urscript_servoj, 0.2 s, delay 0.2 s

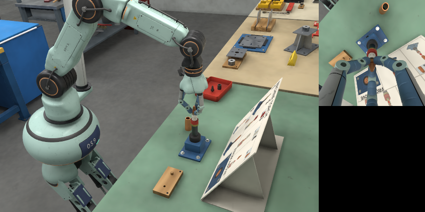R joints -6 25 85 -1 63 -12, 529 51 188, -1 0 -100, 95 31 -1, 9, tips 0 -12 146, 11 6 146, -11 7 145. Torso joints 283. Base. Camera 802 -795 803, -36 75 -55, 92 38 -9
servoj([-0.0971, 0.4352, 1.4895, -0.0153, 1.0954, -0.2142])
rq_move(238)
set_thumb([0.000, -0.012, 0.146])
set_index([0.011, 0.006, 0.146])
set_middle([-0.011, 0.007, 0.145])
set_torso([0.283])
set_base([0.000, 0.000, 0.0000])

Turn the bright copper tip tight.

servoj([-0.0962, 0.4331, 1.4907, -0.0153, 1.0924, 0.6815])
rq_move(255)
set_thumb([0.000, 0.001, 0.139])
set_index([-0.007, -0.003, 0.134])
set_middle([0.005, -0.004, 0.135])
set_base([0.000, 0.000, -0.0001])
